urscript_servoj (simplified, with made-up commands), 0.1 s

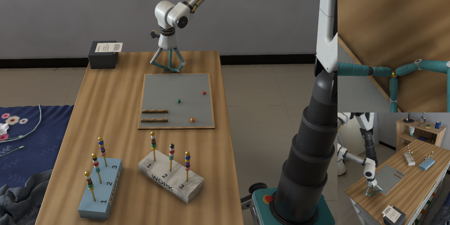R joints 53 71 -86 97 72 -61 -169, 459 -492 782, 0 0 -100, -94 -34 0, 8, tips 0 -10 167, 9 5 167, -10 6 168. Torso joints 459. Base. Camera 552 836 1729, -4 -75 -66, -100 9 -4
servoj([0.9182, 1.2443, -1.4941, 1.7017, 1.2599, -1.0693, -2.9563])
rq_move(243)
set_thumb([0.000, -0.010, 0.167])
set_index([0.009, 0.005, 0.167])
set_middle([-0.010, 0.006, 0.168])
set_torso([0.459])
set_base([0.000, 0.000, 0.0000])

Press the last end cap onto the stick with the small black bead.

servoj([0.9189, 1.2451, -1.4937, 1.7029, 1.2601, -1.0702, -2.9563])
rq_move(255)
set_thumb([0.000, -0.007, 0.165])
set_index([0.005, 0.003, 0.165])
set_middle([-0.006, 0.003, 0.165])
